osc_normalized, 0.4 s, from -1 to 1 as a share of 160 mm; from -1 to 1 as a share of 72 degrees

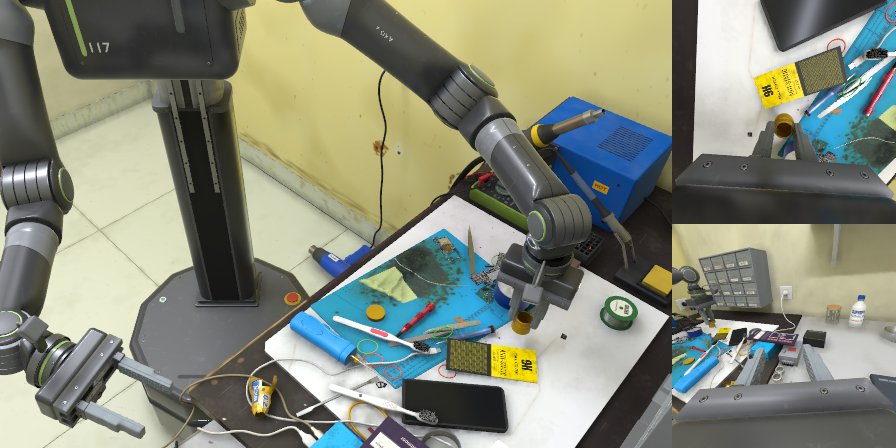R 637 72 157, 35 92 -17, 93 -36 0, 54. L 430 611 68, 0 0 -100, -55 -84 0, 26. Camera 1022 301 836, -72 1 -69, 1 100 0

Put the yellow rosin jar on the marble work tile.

[0.000, 0.000, 0.000, 0.000, 0.000, 0.000, 0.02, -0.012, 0.012, -0.202, -0.003, 0.000, 0.006, 0.61]
